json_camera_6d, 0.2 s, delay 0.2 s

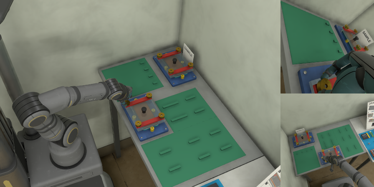R -61 36 1390, -1 67 75, 51 -64 58, 7, tips 6 25 103, 16 53 105, 5 38 53. Base. Camera 1923, 0 -66 -75
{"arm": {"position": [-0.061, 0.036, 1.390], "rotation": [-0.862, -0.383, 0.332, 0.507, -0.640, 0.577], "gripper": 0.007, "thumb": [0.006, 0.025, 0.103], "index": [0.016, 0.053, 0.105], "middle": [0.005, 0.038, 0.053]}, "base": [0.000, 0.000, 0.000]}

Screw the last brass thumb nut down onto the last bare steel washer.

{"arm": {"position": [-0.061, 0.036, 1.390], "rotation": [-0.853, -0.392, 0.345, 0.522, -0.634, 0.571], "gripper": 0.000, "thumb": [0.023, 0.062, 0.083], "index": [0.021, 0.020, 0.085], "middle": [0.005, 0.038, 0.053]}, "base": [0.000, 0.000, 0.000]}
